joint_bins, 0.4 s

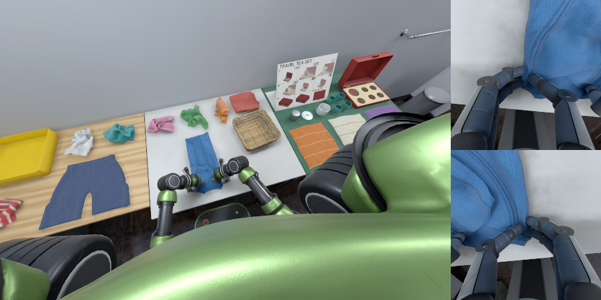R joints -21 -22 112 40 -72 111, 314 -54 799, 0 6 -100, -12 -99 -6, 6, tips 0 -12 146, 12 10 147, -12 11 147. L joints -13 -23 113 41 -76 105, 316 85 799, 1 -5 -100, 12 -99 5, 5, tips 0 12 145, 12 -10 147, -12 -10 147. Torso joints 673. Base. Camera 90 -17 1658, 42 -12 -90, -27 -96 0

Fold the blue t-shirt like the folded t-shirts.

126 129 128 127 129 130 0 128 130 128 128 123 128 128 123 128 126 128 128 128 129 130 0 128 126 128 128 133 128 128 133 128 128 128 128 128
